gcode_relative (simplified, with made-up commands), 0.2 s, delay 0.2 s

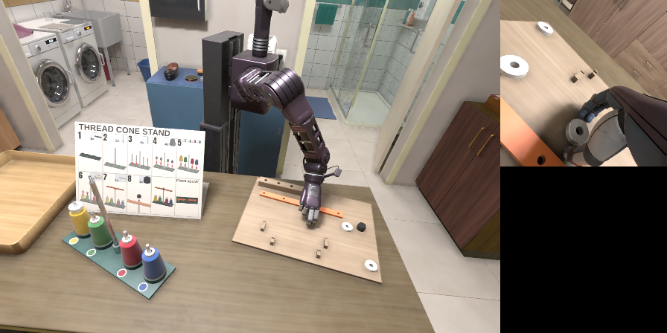R 407 -402 872, 0 0 -100, 18 -98 0, 43, tips 12 12 105, 19 67 105, 5 68 105, -9 34 55, -18 33 49. Base. Camera 372 -1036 1516, -23 76 -61, 94 34 7

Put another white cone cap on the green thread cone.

G91 G1 X0.0 Y0.0 Z0.0 A0.0 B0.0 C0.0 S32.1
M100 (index) -0.5 -2.2 0.0
M100 (middle) 0.0 -1.7 0.0
